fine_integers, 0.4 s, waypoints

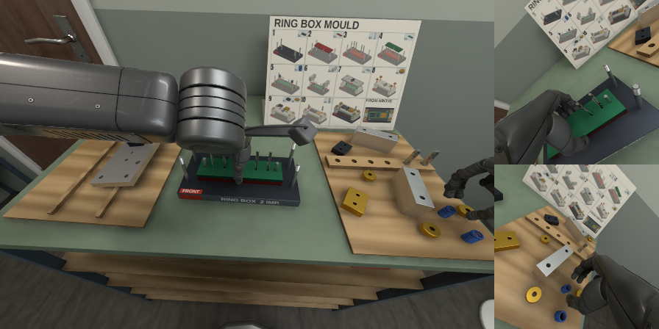R 369 -435 56, 0 0 -100, 99 -14 0, 30, tips 15 25 125, 24 69 126, 7 69 125, -10 40 66, -22 39 60. L 494 -21 44, 2 -1 -100, -99 16 -2, 49, tips 15 -15 124, 21 -78 125, 4 -78 125, -12 -78 122, -28 -74 109. Base. Head -4 30. Camera 226 -9 336, 68 -7 -73, -7 -100 2
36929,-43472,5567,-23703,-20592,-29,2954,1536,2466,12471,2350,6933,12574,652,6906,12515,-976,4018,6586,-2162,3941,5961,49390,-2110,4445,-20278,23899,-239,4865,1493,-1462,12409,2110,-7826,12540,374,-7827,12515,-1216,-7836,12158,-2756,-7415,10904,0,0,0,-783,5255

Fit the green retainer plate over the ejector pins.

36953,-43051,3202,-23685,-20574,-24,2983,1549,2437,12477,2347,6893,12478,649,6902,12564,-1022,4002,6569,-2170,3947,5820,49391,-2099,4458,-20364,23982,-259,5183,1491,-1320,12418,2119,-7940,12544,403,-7940,12522,-1221,-7997,12165,-2757,-7669,10904,-5,18,0,-764,5252
